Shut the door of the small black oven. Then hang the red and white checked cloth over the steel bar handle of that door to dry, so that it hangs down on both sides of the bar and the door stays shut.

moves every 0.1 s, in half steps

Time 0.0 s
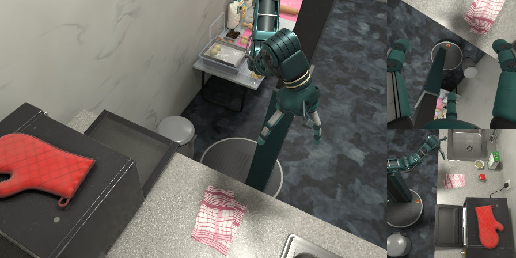C550 R563661381500600500412500548148t500416653i573542653m427542653e554646439

hold
R491514499497496498500
R478536497491488496500
R459560495481486492500
R443576497471488489500
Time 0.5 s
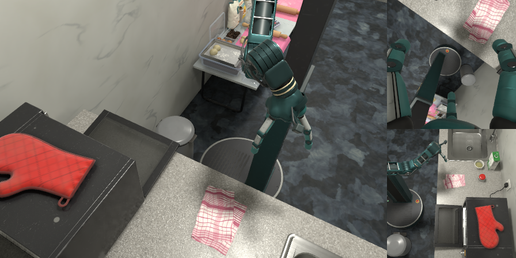C550 R557670379505599490409508541148t500416653i573542653m427542653e550652442

R434580503466494488500
R430574509464500492500
R432562516463504493500
R438554522463508496500
R440546529464510499500
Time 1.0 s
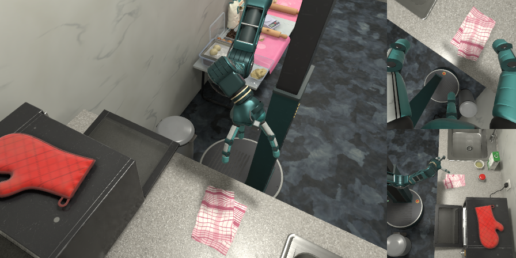C550 R540687382509590458411527537148t500416653i573542653m427542653e542672463

R440540533464512502500
R442534540464512502500
R443532546466512503500
R448528549465512505500
R451524551465514505500
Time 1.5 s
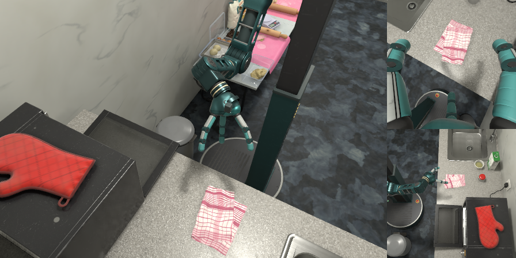C550 R524695393501571430414536536148t500416653i573542653m427542653e544686487

R456522555465514507500
R459520554467514508500
R462520554467514508500
R465520553467514508500
R467522553467516508500
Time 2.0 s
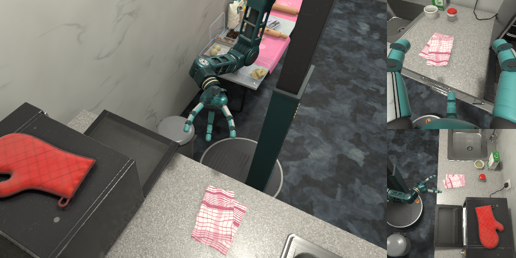C550 R514700408486546412416542535148t500416653i573542653m427542653e555692506

R469522551469516510500
R470522550469518510500
R471522548469520510500
R469524547469522510500
R469524547471524509500
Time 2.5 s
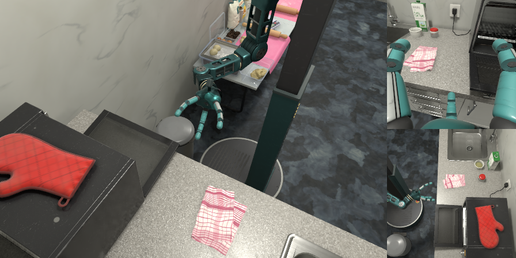C550 R505705421467517407419545538148t500416653i573542653m427542653e565692515

R468526546473524508500
R468526546474526509500
R466528545477528508500
R464530543480530508500
R466528535483528507500
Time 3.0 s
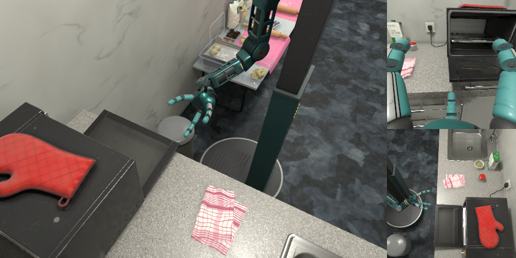C550 R496712433444495417426549547148t500416653i573542653m427542653e567692516

R469524520487522505500
R478516507493514503500
hold
hold
hold
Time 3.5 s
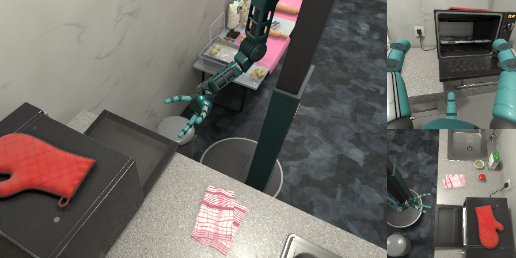C550 R492715435437490423430550551148t500416653i573542653m427542653e564692514

hold
hold
R488504479
R477508459
R473510449
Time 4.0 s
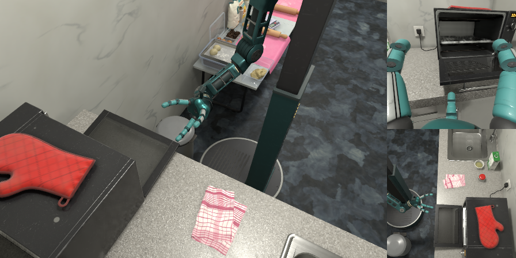C550 R489716430437490423430550551148t500416653i573542653m427542653e560692512

R471508450
R474498454
R477486459501500498500
R483466468505498496500
R488446479506498495500
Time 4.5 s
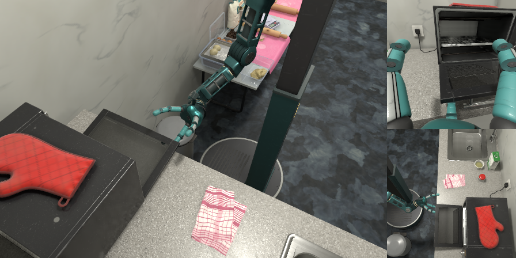C550 R482712419438493422430550551148t500416653i573542653m425543651e552691506

R489430480509500494500
R486424475510500493500m503498501
R478416465511500491500m504498502
R474414457511500491500
R470416449511500491500m505497502
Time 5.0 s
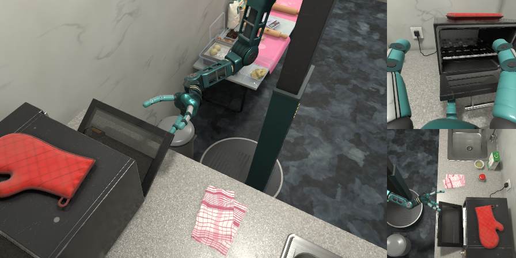C550 R477691410437506422434549557148t500416653i573542653m425544651e554692507

R467422442511500491500m505497502
R464428437510500490500m505497502
R460436432511500491500m505497502
R459444427513500489500
R457452425513500489500
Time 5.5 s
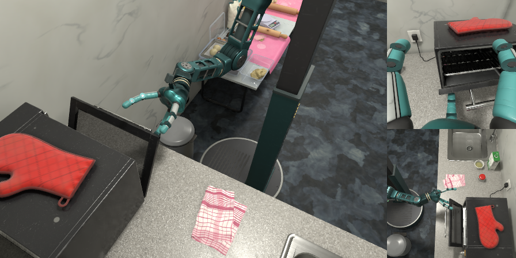C550 R466674393438520424439549562148t500416653i573542653m428542652e540687493

R461464431511500491500
R466474437510500493500
R473482449507500493500
R477486459506500495500
R482492467m501500501
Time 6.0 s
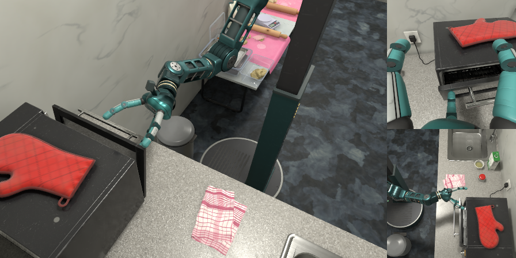C550 R458669378440530426442548566148t500416653i573542653m429541653e528677479

R485494472502500497500
R487496476502500497500m499500500
R488496479504500498500m498501499
R488498482504500498500
R490498483m498501499
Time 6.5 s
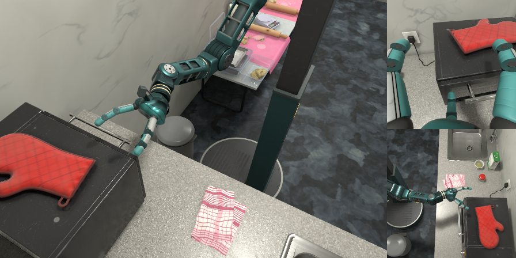C550 R454668372441533427443547568148t500416653i573542653m428542653e524671473

R495498489501500498500
R501500498
R507500507
R514500515
R523500523
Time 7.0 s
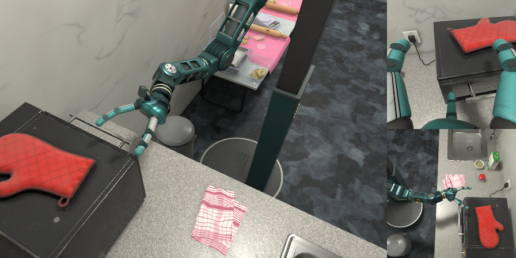C550 R456668373441534427444547568148t500416653i573542653m427542653e524671473

R526500526
R517500517
hold
R500500500
hold
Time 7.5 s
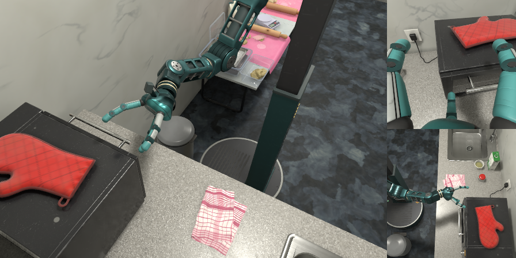C550 R459668376441534427444547568148t500416653i573542653m427542653e527675476

R504502501t500503500i498499500m502499500
R523512506505500496500t500509500i493496500m507496500
R545528510511500491500t500512500i490494500m510494500
R564548504517502483500t500510500i490494500m509495500
R571564497522504476500t500507500i491495500m509495500
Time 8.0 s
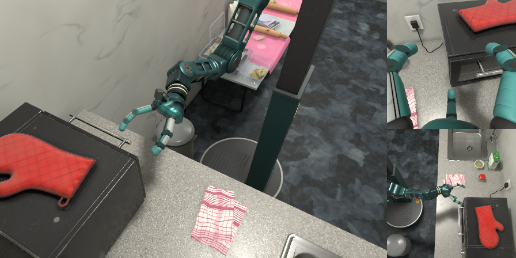C550 R469676377444546431448546572126t500429653i562536653m438536653e532678478

R573570490526504474500t500505500i491495500m509495500
R567570489525506471500t500505500i491495500m509495500
R566570490525508471500t500506500i491495500m509495500
R565568492522508472500t500507500i491495500m509495500
R566566493522508472500t500508500i490494500m509495500
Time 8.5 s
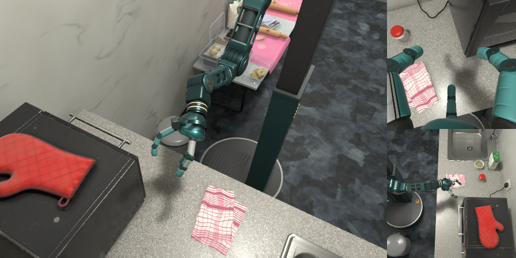C550 R488696375456573447464540585099t500438653i548528653m451528653e539679475

R566564493522510472500t500508500i490494500m509495500
R567562491522510472500t500508500i490494500m510494500
R569562493524510473500t500508500i490494500m510494500
R570560495524510473500t500508500i489494500m511494500
R571558497524510473500t500510500i489494500m511494500
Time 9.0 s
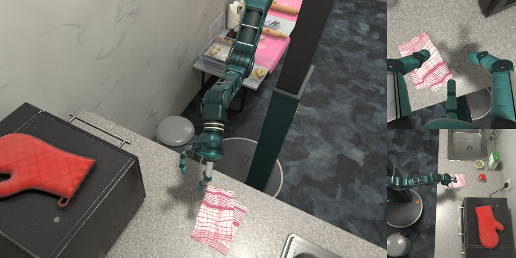C550 R507713373473591469482527594068t500451653i533519653m466520653e544677469

R572556499524510473500t500512500i489494500m511494500
R570552501523512475500t500512500i489494500m511493500
R565548502523510477500t500513499i495497499m506497499
R558542502521508481500t500513499i495497499m506497499
R548536502516506484500t500513500
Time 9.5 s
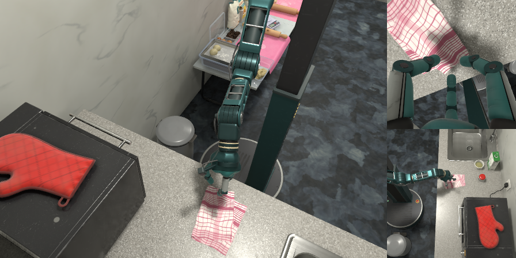C550 R524726374491599490494509599037t500470652i522513652m478513652e547672461

R539530501512504486500t500504498i492495497m509495497
R530524499510502490500t500501500i499499500m501499500
R524522500509502491500t500501500i499500500m501500500
R519520501507502493500t500511497i491495496m509495496
R513516499503502495500t500500501i501501501m499501501
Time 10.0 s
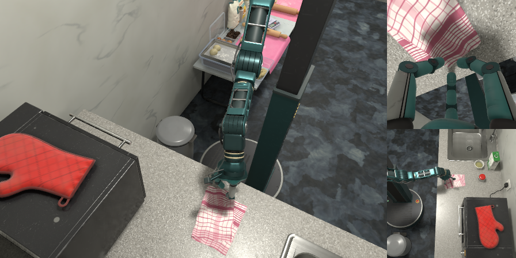C550 R531733374499600499497501600020t500479650i515509650m485509650e548668456

R508516499502502497500t500501500i499500500m501499500
R506514499t500497502i506503503m494503503
hold
R501502498
hold
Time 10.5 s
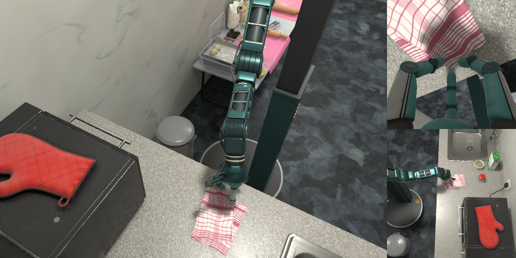C550 R533735374500600499498501600029t500477652i520511652m481511653e548667455

hold
hold
R500504503
R500510503
R502512501
R502510501
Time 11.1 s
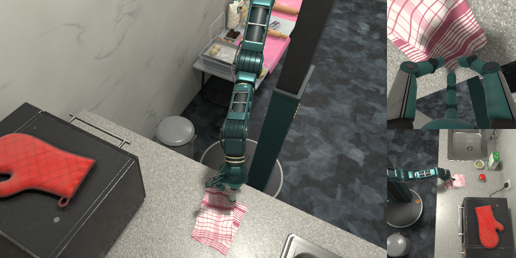C550 R533737374500600499498501600029t500477652i520511652m480511653e548667455

R502510501503500500500
R502512501
R500510500
R500512500
R500510500
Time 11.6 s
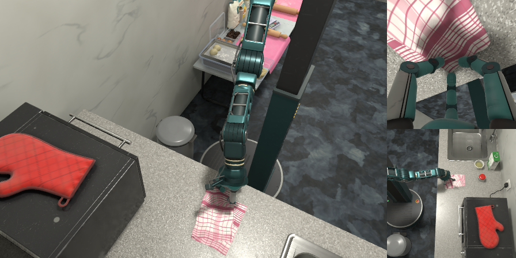C550 R533740374500600501498499600029t500477652i520511652m480511653e548665453

R500510500
R500512500
R502512501
R500514503
R500500500500500500500
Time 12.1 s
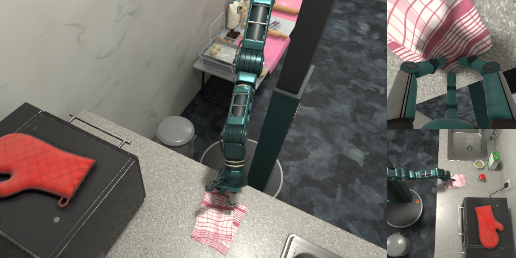C550 R533741374500600500498500600028t500478652i519511652m481511652e548664452

Rt500498501m499501500
R500502500
hold
hold
hold
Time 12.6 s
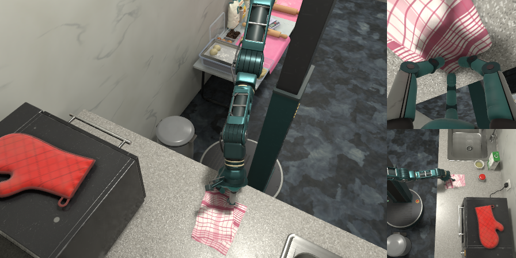C550 R533741374500600500498500600030t500477652i520511652m480512652e548665453

Rt500502500i498499500m502499500
Rt500505500i496498500m504498500
R502504501
R500506503t500505500i496497500m504498500
Rt500505500i496497500m504498500
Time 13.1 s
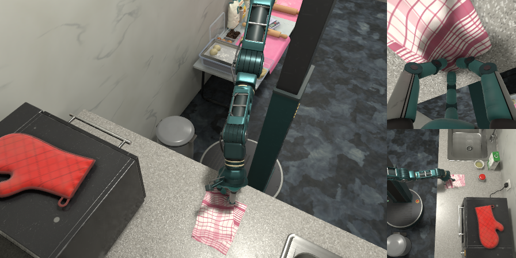C550 R533741374500600499498501600019t500483652i515509652m484509652e548665453

Rt500504500i496498500m504498500
Rt500504500i496498500m504498500
Rt500504500i496498500m504498500
R500506503t500504500i496498500m504498500
R500508503t500504500i496498500m504498500
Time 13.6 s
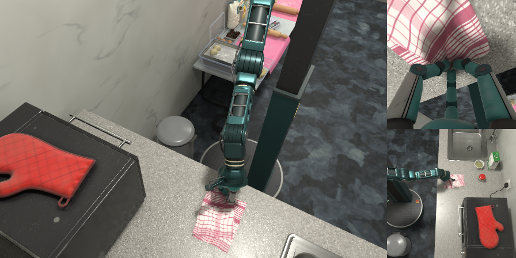C550 R533741374500600500498500600007t500489652i510506652m489506652e548665453

Rt500504500i496498500m504498500
R500506503t500504500i496498500m504498500
Rt500499500i495497500m505497500
Ri494497499m506497499
Rt500505498i494497497m506497497
R500508503t500515493i483490488m517490488
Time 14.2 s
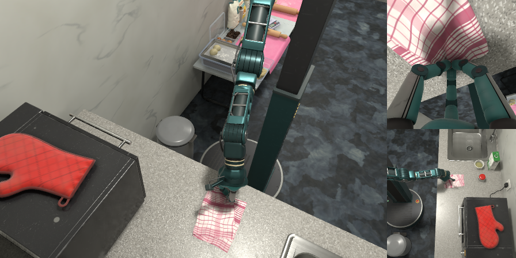C550 R533741374500600500498500600003t500490653i508505654m491505654e548665453

Rt500523487i473484478m527484478
Rt500526484i469482473m531482474
Rt500525484
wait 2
R494480505499500502500
R485452511497498505500
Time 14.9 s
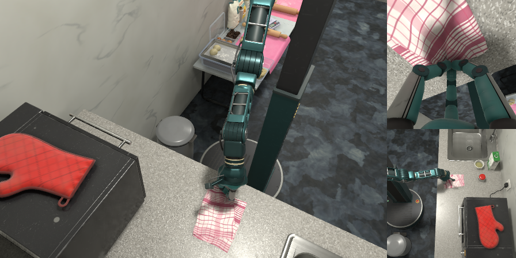C550 R532738375499600499498501600002t500491652i508504653m492505653e548666454

R476424517489498509500
R471408524485498511500
R469400527482498514500
R464398526482498514500
R463400525482498514500
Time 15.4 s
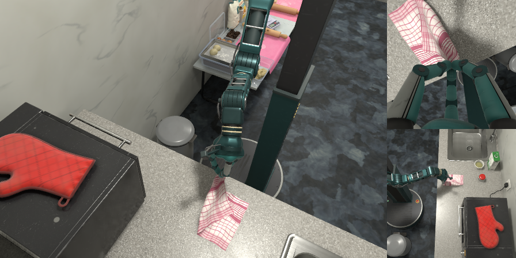C550 R524713381488598484495516599002t500491652i508504653m492505653e549677467

R459400523481496516500
R457402526481496516500
R458404529482498514500
R456404528482498514500
R454404526482498514500
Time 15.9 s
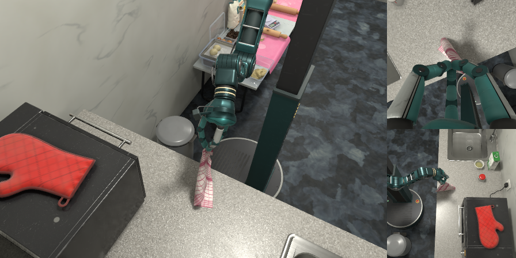C550 R512687387475591467489531594001t500491652i507504653m492505653e546679472

R453406528482498514500
R450406529481498516500
R449408527481498516500
R447410526482498514500
R444412527482498514500
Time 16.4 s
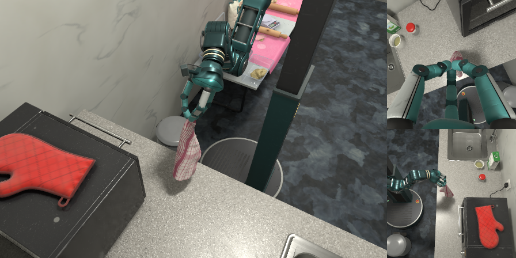C550 R498662395463579451482545587001t500491652i507504653m492505653e538677472

R443412528481498516500
R441414527480496515500
R437416526481496513500
R434416527481498516500
R430418526481498516500
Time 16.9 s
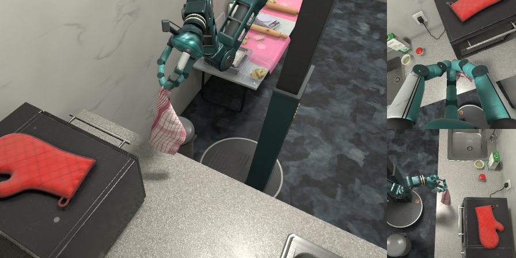C550 R481638402454564438472556578001t500491652i507504653m492505653e525671473

R428424525480498515500
R425426523481498513500
R422430520482498514500
R418436518481498516500
R420446512482498514500
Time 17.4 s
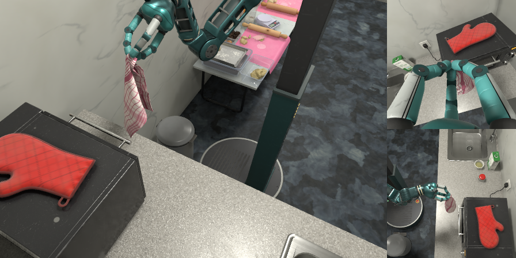C550 R460619407448545427462564567001t500491652i507504653m492505653e510663477

R424454507484498513500
R427464502485498511500
R432472499485498511500
R437480492487498511500
R442488488489500509500
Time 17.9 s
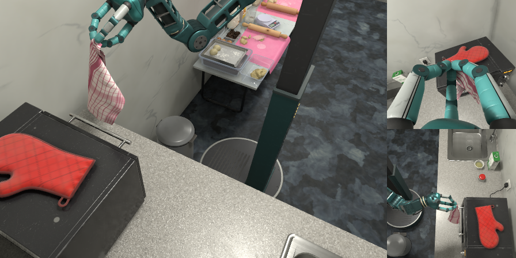C550 R442611407446531421454567558001t500491652i508504653m492504653e502657481

R450492484490500507500
R456496483491500506500
R463498479493498507500
R467500477494498505500
R475500477
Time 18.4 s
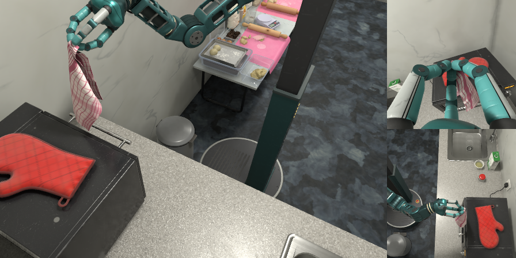C550 R431610401446522419450569553001t500491652i508504653m492505653e498652481

R481502479499500502500
R490502486
R496500495
hold
hold
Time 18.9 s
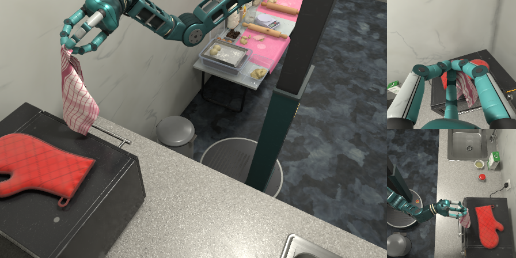C550 R429610399445522419450569552001t500491652i508504653m492505653e497650479

hold
hold
hold
hold
hold
